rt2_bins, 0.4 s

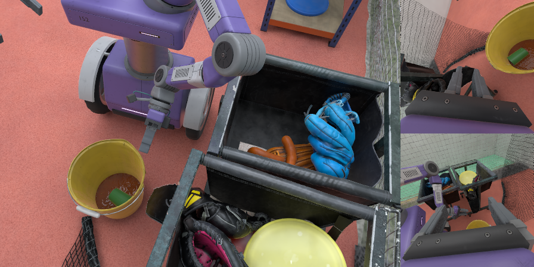R 396 -86 886, 27 86 -42, 96 -29 3, 94. L 415 152 474, 83 -10 -55, -55 -24 -80, 26. Camera 796 402 1361, -47 -10 -88, -27 96 4

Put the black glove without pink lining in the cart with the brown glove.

0 128 128 128 128 128 128 0 129 159 150 211 89 154 158
